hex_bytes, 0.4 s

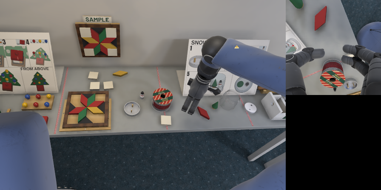R 282 765 523, -1 100 0, -46 0 -89, 41, tips 0 -32 158, 15 31 160, -15 31 160. Base. Camera 859, 6 80 59, 100 -7 0

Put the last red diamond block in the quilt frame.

B2E62E89680080090FBB1800800800800800800800800800800800800
